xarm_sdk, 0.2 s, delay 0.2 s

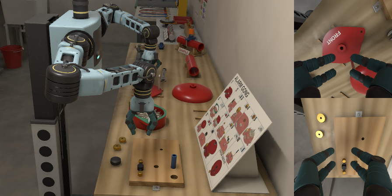R 315 -298 120, 0 0 -100, 100 0 0, 38, tips 19 -27 131, 19 27 131, -19 27 131, -19 -27 131. L 335 314 108, 0 0 -100, 65 76 0, 28, tips 19 22 109, 19 -22 109, -19 -22 109, -19 22 109. Base. Camera 335 -1371 733, 0 91 -41, 100 2 4
right.set_servo_cartesian([315.5, -297.9, 120.2, -180.0, 0.1, 89.9])
right.set_gripper_position(286)
right.move_thumb(18.5, -27.1, 131.1)
right.move_index(18.6, 26.7, 131.0)
right.move_middle(-18.6, 26.5, 131.0)
right.move_ring(-18.6, -26.5, 131.0)
left.set_servo_cartesian([335.2, 314.0, 108.4, -180.0, -0.2, 139.6])
left.set_gripper_position(210)
left.move_thumb(18.6, 22.0, 109.2)
left.move_index(18.6, -21.9, 109.0)
left.move_middle(-18.6, -21.9, 109.0)
left.move_ring(-18.6, 22.1, 109.1)
base.move(0.0, 0.0, 0.0)

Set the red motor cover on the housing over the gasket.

right.set_servo_cartesian([315.3, -297.8, 120.3, -180.0, 0.1, 89.9])
right.set_gripper_position(290)
right.move_thumb(18.5, -27.3, 131.1)
right.move_index(18.6, 26.4, 131.0)
right.move_middle(-18.6, 26.2, 131.0)
right.move_ring(-18.6, -26.9, 131.0)
left.set_servo_cartesian([332.4, 311.5, 77.8, -180.1, 0.2, 140.1])
left.move_thumb(18.6, 22.1, 109.3)
left.move_index(18.6, -21.7, 109.6)
left.move_middle(-18.6, -22.2, 109.1)
left.move_ring(-18.6, 22.1, 109.6)
base.move(-0.2, -0.2, 0.0)
